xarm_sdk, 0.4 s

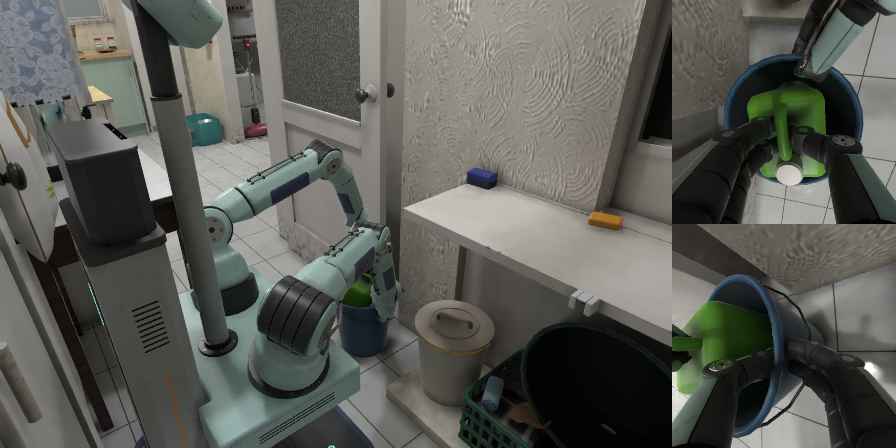R 668 237 261, 37 54 -76, -8 -79 -61, 4, tips 0 -12 176, 15 13 177, -15 16 178. L 682 337 351, 13 0 -99, -98 -16 -13, 0, tips 0 9 175, 15 -6 178, -15 -6 177. Camera -247 -807 1354, 51 73 -46, 81 -59 -4
right.set_servo_cartesian([667.6, 236.9, 260.9, -141.3, -14.2, -17.1])
right.set_gripper_position(22)
right.move_thumb(0.0, -12.4, 175.7)
right.move_index(15.2, 12.6, 177.3)
right.move_middle(-15.2, 15.5, 177.9)
left.set_servo_cartesian([681.5, 337.0, 350.8, -172.7, -1.4, -80.9])
left.set_gripper_position(0)
left.move_thumb(0.0, 9.2, 175.4)
left.move_index(15.2, -5.6, 178.5)
left.move_middle(-15.2, -5.5, 177.1)

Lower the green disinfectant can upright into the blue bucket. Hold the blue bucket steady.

right.set_servo_cartesian([667.0, 238.3, 262.8, -140.6, -14.2, -17.2])
right.set_gripper_position(0)
right.move_thumb(0.0, -5.2, 172.8)
right.move_index(15.2, 6.0, 174.6)
right.move_middle(-15.2, 8.2, 175.6)
left.set_servo_cartesian([682.0, 335.8, 360.5, -172.3, -2.0, -81.0])
left.move_thumb(0.0, -15.7, 160.1)
left.move_index(15.2, 16.3, 166.0)
left.move_middle(-15.2, 13.8, 166.3)
